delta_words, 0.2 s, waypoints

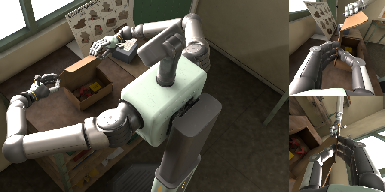R -146 1276 1153, -69 0 -72, -25 -94 24, 0, tips 0 -9 145, 23 10 148, 0 7 147, -23 4 146. L -327 1325 1012, 55 25 80, 83 0 -56, 0, tips 0 9 144, 23 -2 144, 0 -6 146, -23 -8 147. Base. Camera 2348, 7 81 58, 100 -8 0

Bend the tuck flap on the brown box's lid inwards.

R right 1 down 7 near 1 tipaway 6 tipleft 6t500515493i500485494m500492496r500497499 L right 0 tipaway 0t500487493i500501500m500508497r500512495
